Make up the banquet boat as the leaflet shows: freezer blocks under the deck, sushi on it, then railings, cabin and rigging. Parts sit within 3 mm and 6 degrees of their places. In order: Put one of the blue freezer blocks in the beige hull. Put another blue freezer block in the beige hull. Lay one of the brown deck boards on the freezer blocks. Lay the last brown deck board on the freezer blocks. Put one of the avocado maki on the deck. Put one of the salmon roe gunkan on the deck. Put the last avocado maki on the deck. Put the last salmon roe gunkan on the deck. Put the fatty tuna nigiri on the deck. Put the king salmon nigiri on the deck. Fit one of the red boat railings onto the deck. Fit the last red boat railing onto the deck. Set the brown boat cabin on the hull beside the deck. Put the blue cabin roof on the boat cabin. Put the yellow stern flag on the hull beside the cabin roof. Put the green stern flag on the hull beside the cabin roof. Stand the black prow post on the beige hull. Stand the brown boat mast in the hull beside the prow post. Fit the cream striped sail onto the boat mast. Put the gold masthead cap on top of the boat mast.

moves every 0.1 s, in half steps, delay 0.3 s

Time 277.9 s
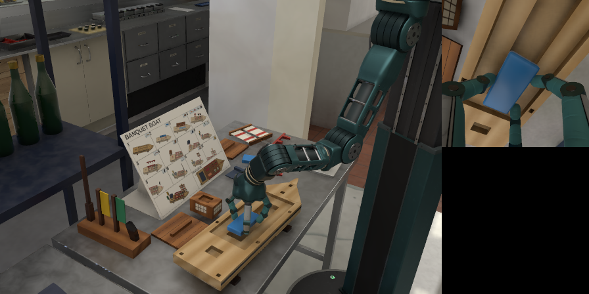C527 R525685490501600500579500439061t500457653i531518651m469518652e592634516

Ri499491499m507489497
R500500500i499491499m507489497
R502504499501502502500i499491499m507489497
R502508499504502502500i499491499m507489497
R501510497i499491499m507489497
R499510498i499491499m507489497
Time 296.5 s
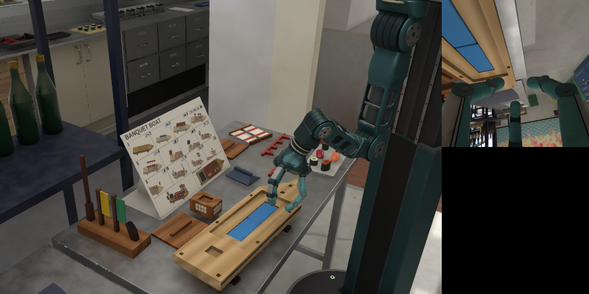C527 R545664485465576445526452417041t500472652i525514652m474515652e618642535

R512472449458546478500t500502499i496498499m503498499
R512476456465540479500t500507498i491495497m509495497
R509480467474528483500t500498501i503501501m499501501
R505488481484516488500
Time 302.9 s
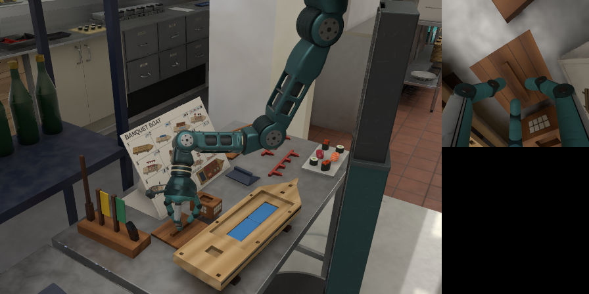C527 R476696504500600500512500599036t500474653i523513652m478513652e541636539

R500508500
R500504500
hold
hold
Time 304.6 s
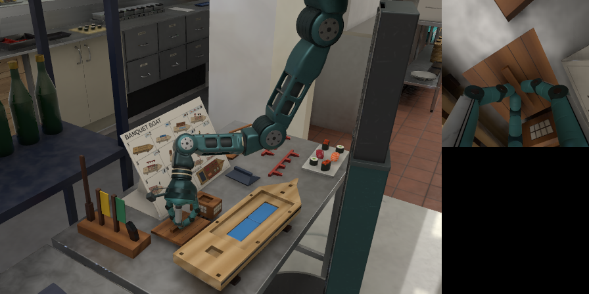C527 R476696503500600499511501599009t500490648i516509651m491505648e541636540

R580426466501500502500t500507496
R599454465508502502500
R611480466510502501500
R616500470509504498500
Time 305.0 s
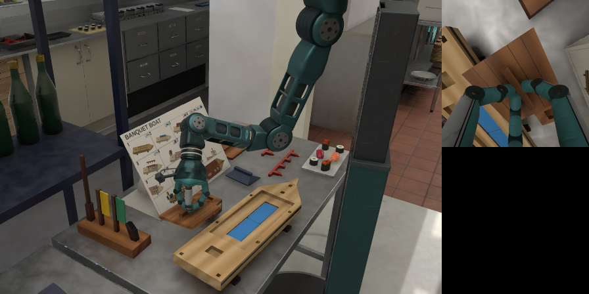C527 R485678497500600493509507599008t500491648i516509651m492505648e546638540

R613516473505506497500
R593524480
R557526489499502498500
R526524495
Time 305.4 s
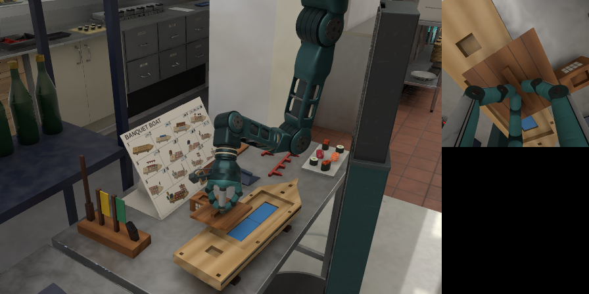C527 R510674490499600500511500599008t500491648i516509651m492505648e561641541

R507518498
R501510498
hold
hold
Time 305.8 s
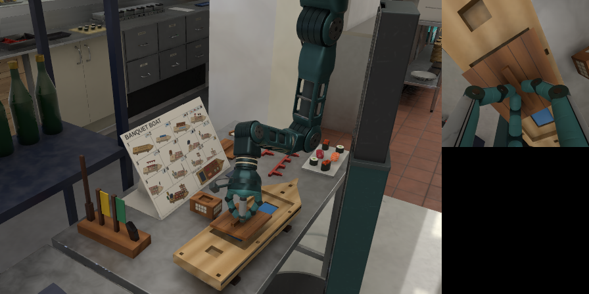C527 R521680488500600500513500599008t500491647i516509651m492505648e570642547

hold
R500502500502502501500
R499506496505502504500
R500508492507502504500
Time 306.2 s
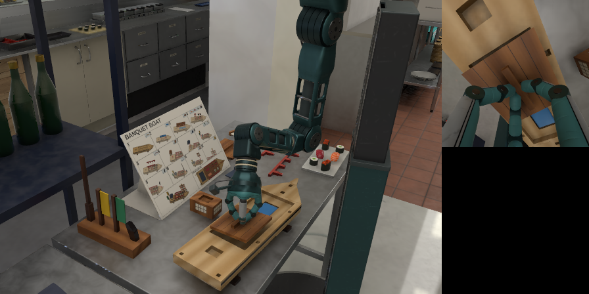C527 R521680488500600500513500599008t500491647i516509651m492505648e571642547

R502508492509502507500
R502508494507502506500
R501508498
R500506500502500501500
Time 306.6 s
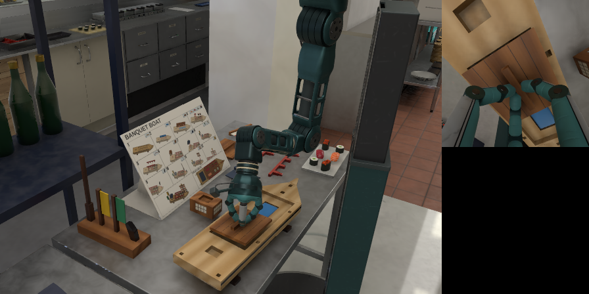C527 R521682487498600504514497599008t500491647i516509651m492505648e570642547

R499506502
R500508500
R500508500
R502508501
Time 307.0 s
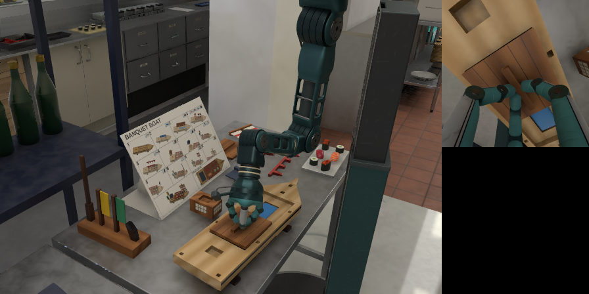C527 R521684487496600507515494599008t500491647i516509651m492505648e570642546

R502508501
R500508500
R500506500
R500506500
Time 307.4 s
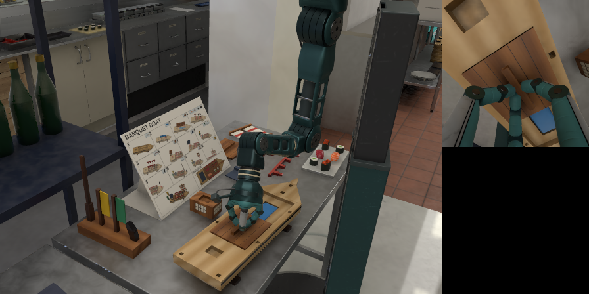C527 R521686487496600507515494599008t500491647i516509651m492505648e570642547

R500504500
hold
hold
Rt500504498i483490490m508495494
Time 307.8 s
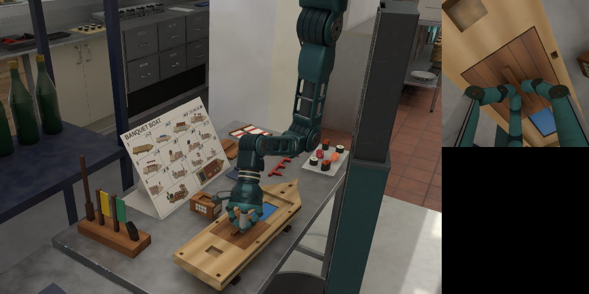C527 R521687487496600507515494599008t500491647i516509651m492504647e571642547

Rt500494502i493496496m498501500
Rt500483504i505503500m487508504
Rt500480505i509505502m483510505
Rt500480504i510506502m482511505
Rt500482504i507504502
Rt500485504i502501501m490506503
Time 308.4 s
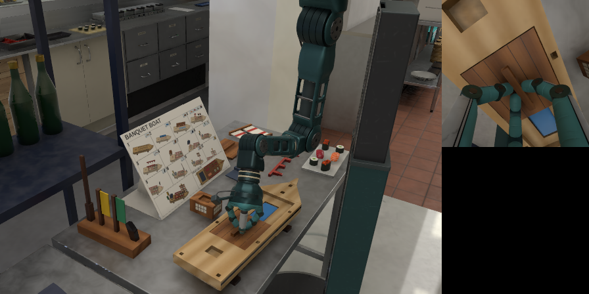C527 R521687487496600507515494599018t500485648i518510650m487508649e571642547

Rt500487503
Rt500492502i498499499m497502501
Rt500501501i494497498m504498499
R500506500t500506499i491495496m509495497
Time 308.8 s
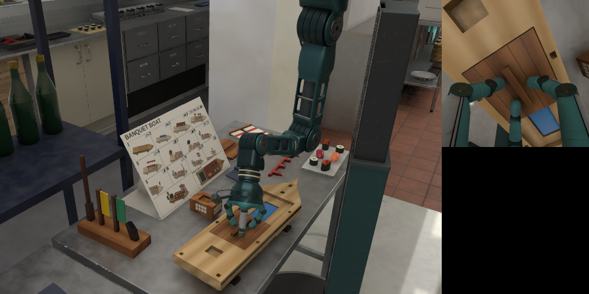C527 R521686487496600506515495599041t500472651i526515653m475514652e570642547

R500504500t500509498i488493495m513493495
R501504502t500499501i504502501m497502501
R501500502i508504503m493504503
Rt500493503i510506503
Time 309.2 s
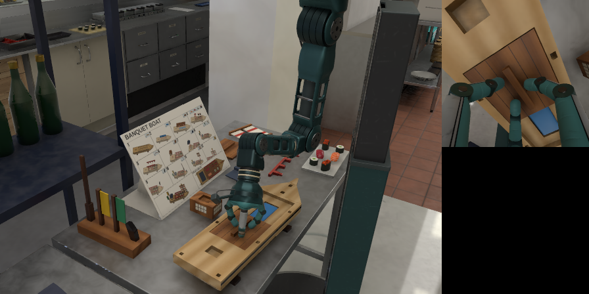C527 R521686486496600506515495599033t500473651i519511650m479512651e570642547

Rt500493503i505503501
Rt500493502i501501500
Rt500493502
Rt500493502
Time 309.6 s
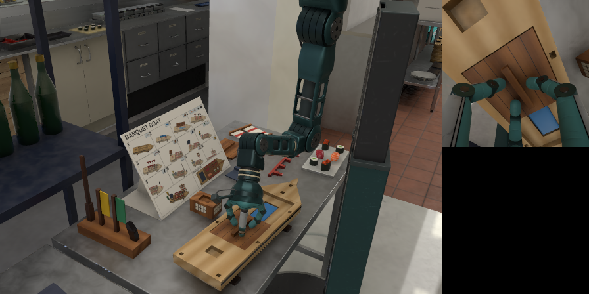C527 R521686487496600506515494599039t500473651i525515652m476514652e570642547

hold
hold
R500494500t500494502
R498482499
R496464501t500499501
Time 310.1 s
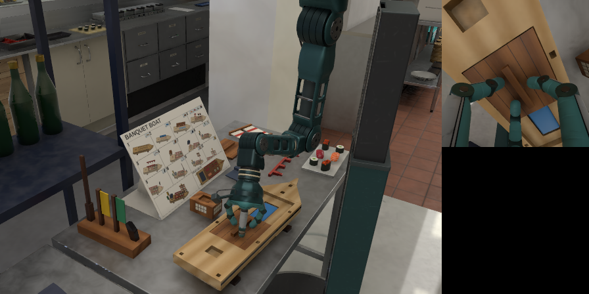C527 R521686487496600506515494599042t500471652i526515652m475515653e570642547

R495448509501498502500t500503499
R483438541508492510500t500504499
R470438573514486518500t500504499
R462444593518480526500t500502499
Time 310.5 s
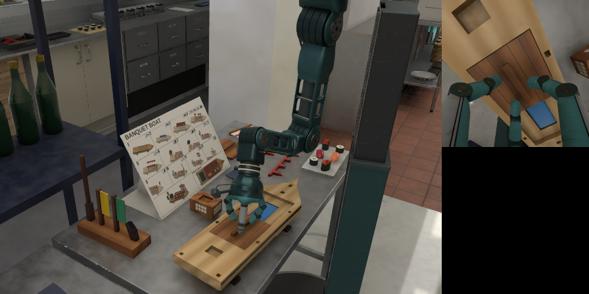C527 R521680487496600507515494599045t500466654i526515652m475515653e570642546

R454452606523472531500
R451460609528468533500
R451464609533466532500
R450468607539464531500
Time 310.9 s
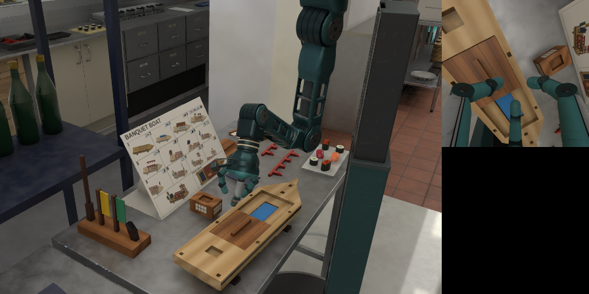C527 R513667503479597514504486599042t500471653i526515652m475515653e570642547

R449470602544462529500
R451472596545462525500
R454474593546464521500
R457474588549464520500
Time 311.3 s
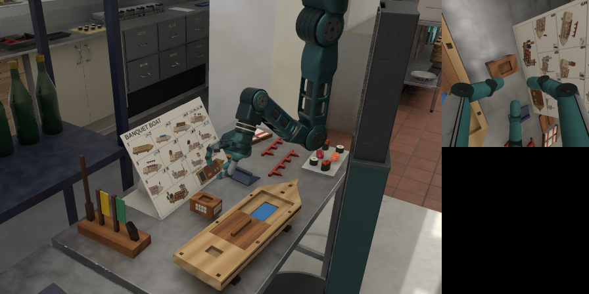C527 R502659527452583528485461591042t500471652i526515652m475515653e575642550

R458472584552466516500
R461470583553466510500
R465468582554466507500
R468466580553468502500
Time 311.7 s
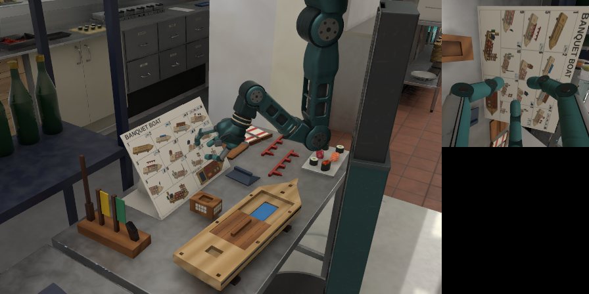C527 R491653547431563536471430566042t500471652i526515652m475515653e578642550

R470464579554468498500
R472462579556470493500
R473460582557472489500
R475458584554474484500
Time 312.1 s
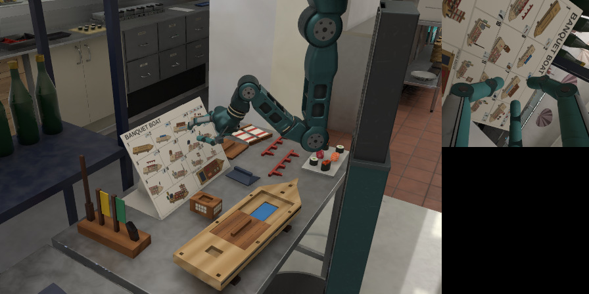C527 R484645565419545538462411526042t500471652i526515652m475515653e577642548

R478458587554476478500
R480460594551480473500
R482462603548482468500
R485468614542486462500
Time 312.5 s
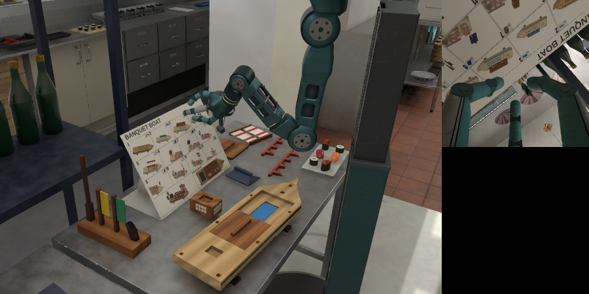C527 R478636582415538537453414481042t500471652i526515652m475515653e569642549

R489476622536492458500
R498490626526500459500
R509500627516504463500
R523508627505508468500
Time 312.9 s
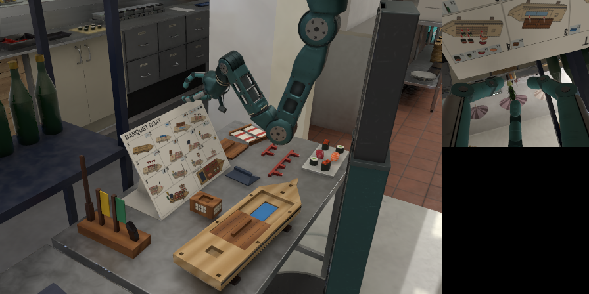C527 R475628605421547540439440449042t500471652i526515652m475515653e553640555

R537516620496510470500
R550540603484510467500
R559566579473506462500
R563588550468502458500
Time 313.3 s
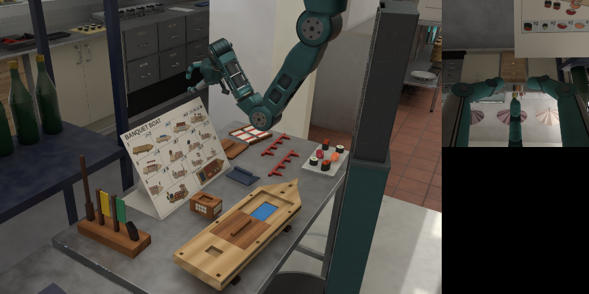C527 R479629633437562546424462447042t500471652i526515652m475515653e541634568

R563600526468500458500
R562606507469498460500
R562608494471496461500
R562606486471496461500
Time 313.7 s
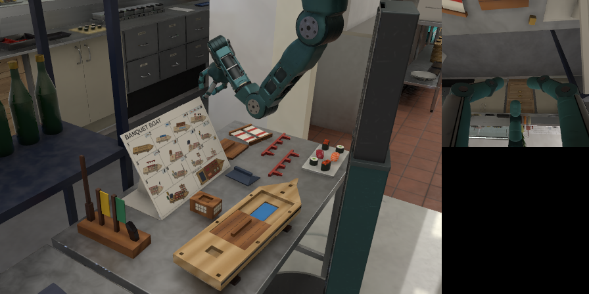C527 R492646647459585532414476455042t500471652i526515652m475515653e539629581

R561604482475496464500
R553596481479496469500
R543582481484494475500
R524554488491496487500
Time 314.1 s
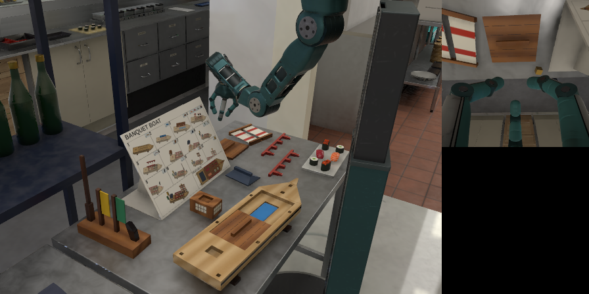C527 R507670645486598511410492456042t500471652i526515652m475515653e541629583

R507530496
R500512500
R500502500
hold
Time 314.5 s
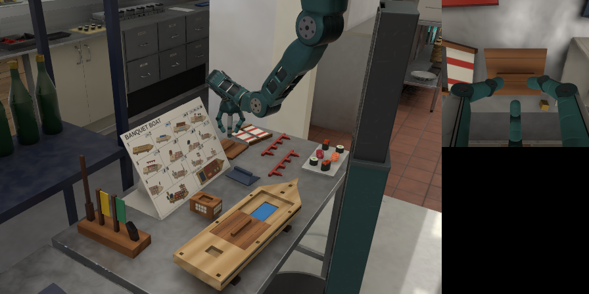C527 R515685642500600500411500454042t500471652i526515652m475515653e542629583

hold
R500510500t500501500m501500500
R500524500t500505498i494497498m507496497
R500534500t500502500i499499500m502499500
R500538500t500502499i497498499m504498498
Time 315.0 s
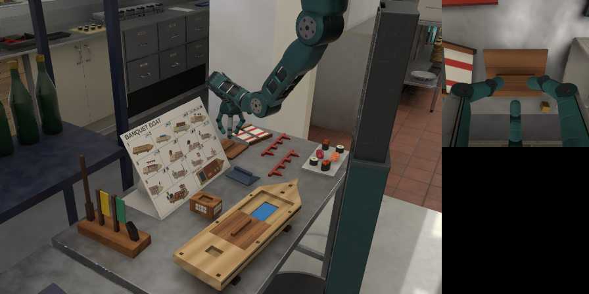C527 R515686642500600500411500454042t500471652i526515652m475515653e542629583

R500540500t500507498i491495497m510494497
R500538500t500500501i499500500m501500500
R500530500t500505499i494496498m506497498
R500522500t500496502i504503503m494504503
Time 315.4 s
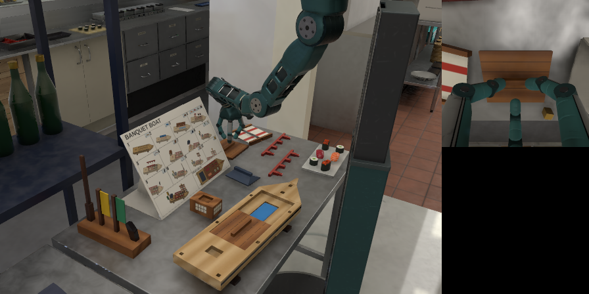C527 R515693642500600500411500454036t500473652i523513652m478513652e542629583

R500514500m495503502
R500508500
R500504500
hold
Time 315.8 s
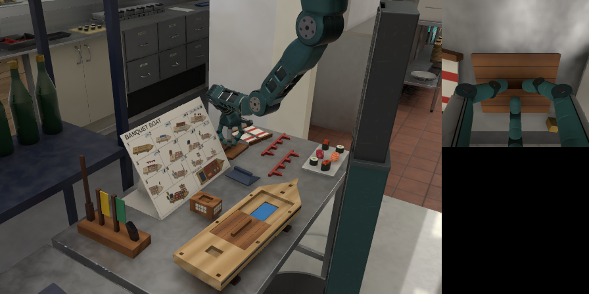C527 R515700642500600500411500454026t500477651i518511650m483510650e541628584

hold
Rt500506500i495497500m505497500
Rt500511500i491495500m509495500
Rt500512500i490494500m510494500
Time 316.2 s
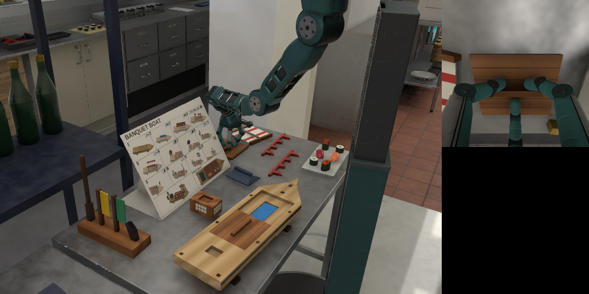C527 R515700642500600501411500454035t500474652i522513652m478513652e541628584

Rt500504499i494497498m506497498
Rt500510495i487492493m513492493
Rt500515491i480488486m521488486
R500494500t500513493i484491490m518490489
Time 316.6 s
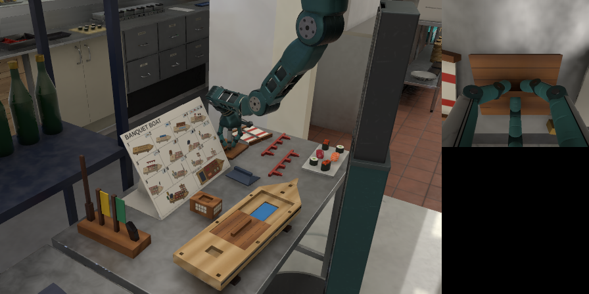C527 R515700642500600500411500454018t500483653i515509653m485509653e541628584

R500482500t500511494i485491490m519489488
R493462504498500499500
R481440509494498498500i487492491m521488487
R466416518490494499500t500508495i486492490m523487486
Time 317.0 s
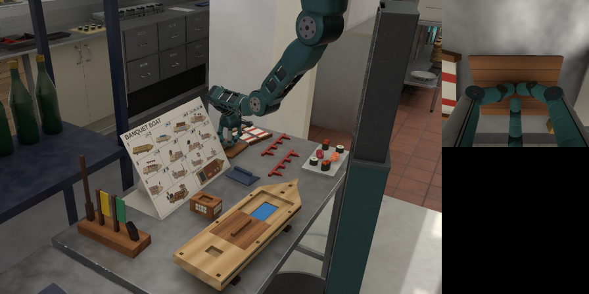C527 R515700642500600501411500454009t500490649i509505649m484509652e541628584

R454398523485490500500
R446388524487486501500
R444386524489480503500
R444384522493474504500t500507496
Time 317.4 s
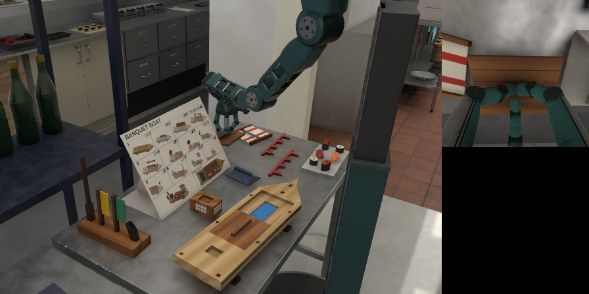C527 R510685644500600495413498451008t500491648i508505649m484509652e538625587

R443384518499470504500
R445384510505466505500
R445382504511462505500
R448388486518456503500
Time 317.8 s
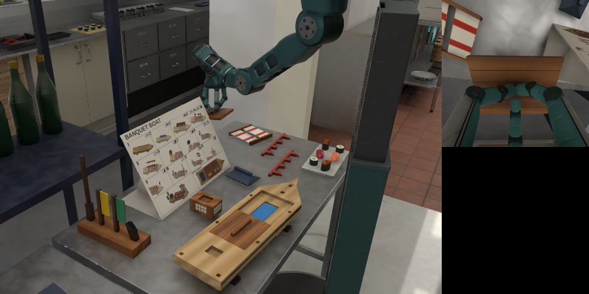C527 R497660649499599489422492438007t500492648i508504648m484509652e529614596

R456400457525450501500
R471424424529448500500
R488450393531450500500
R507478375529456500500
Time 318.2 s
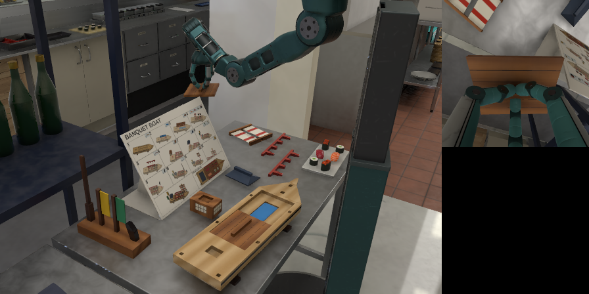C527 R486635648499600499445498416007t500492648i508504648m484509652e521607596

R523500371523460500500
R533516374517462498500
R538530378511464497500
R539540382506462493500
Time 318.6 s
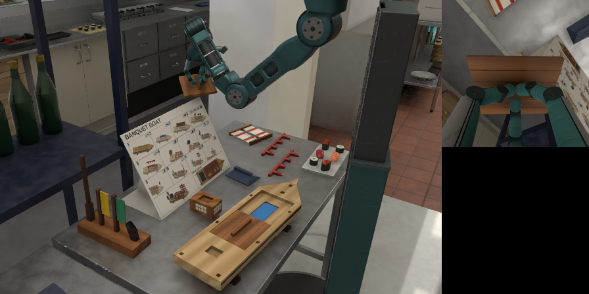C527 R484625625495598521478519404007t500492648i508504648m484509652e521619578

R543546383503458488500
R543552387502454484500
R544560392501450480500
R546564392500446477500
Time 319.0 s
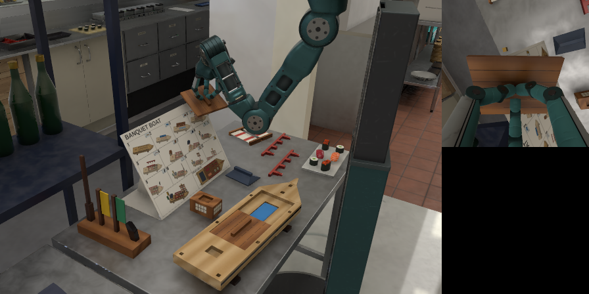C527 R492632599491596527507527404007t500492648i508504648m484509652e534633559

R548566395500442477500
R548566399500438477500
R550566402498436477500
R551564406498436477500
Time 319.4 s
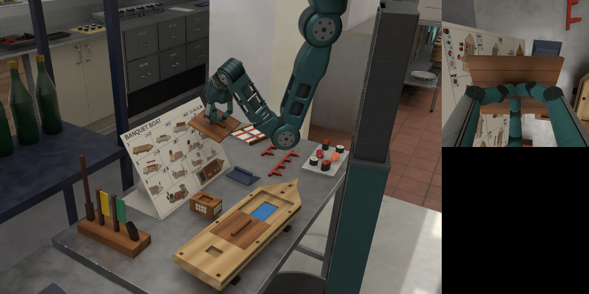C527 R501644575495596526546526415007t500492648i508504648m484509652e555641548

R552560409495434480500
R554556411492432483500
R557554412490432485500
R561550415487434486500
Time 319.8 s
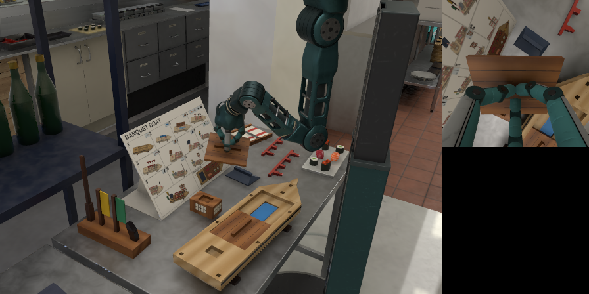C527 R512657555499596526584515448007t500492648i508504648m484509652e576642550

R565548416485434488500
R566544417480438488500
R568542417476442489500
R561540430476452489500
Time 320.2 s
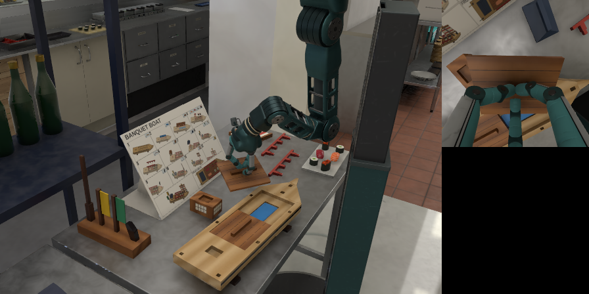C527 R524668536497598519600504495007t500492648i508504648m484509652e588640561

R546536453482468491500
R528530473487484494500
R513522489
R505512497
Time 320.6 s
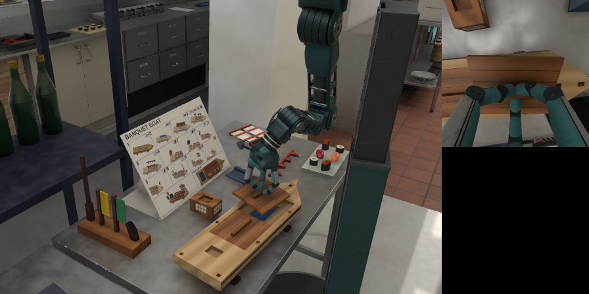C527 R537677519499600505594499534007t500492648i508504648m484509652e590636574

R502504501498500499500
R500502500
hold
hold
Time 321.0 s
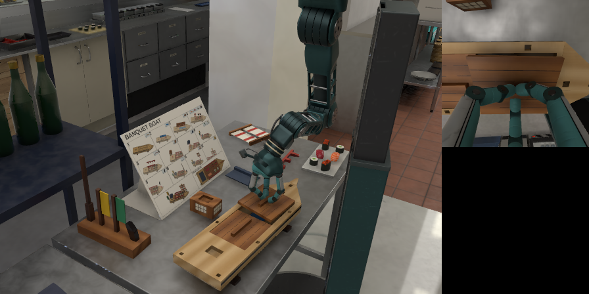C527 R540680517500600500593500538007t500492648i508504648m484509652e591635578

R499502502499498496500
R499506502497496489500
R498510501496496484500
R496510501495496488500
R498508501
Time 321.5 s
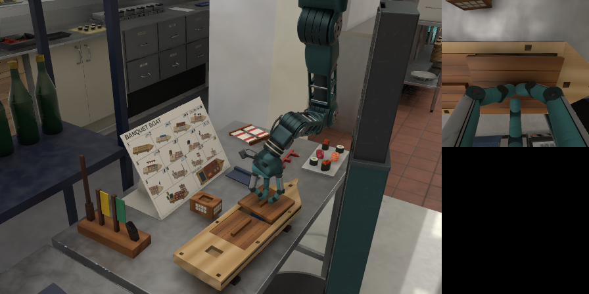C527 R540681517502600500592499539007t500492648i508504648m484509652e592635577

R500506500
R500506500
R500506500
R500508500
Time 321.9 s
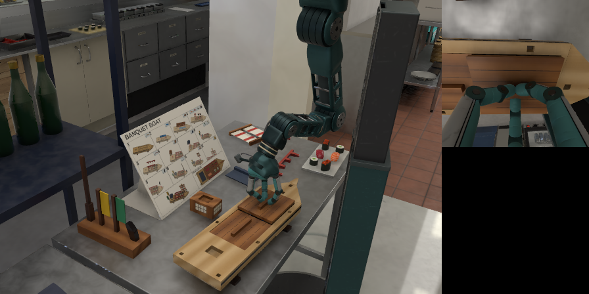C527 R539683517510599497591492541007t500492648i508504648m484509652e596636572

R500508500
R500508500501500498500
R500508500
R500508500
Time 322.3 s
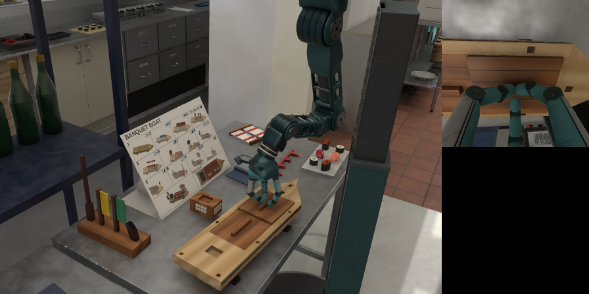C527 R539685517510600497591493541007t500492648i508504648m484509652e596635572

R500506500
hold
hold
Rt500505497i488493492m521488487
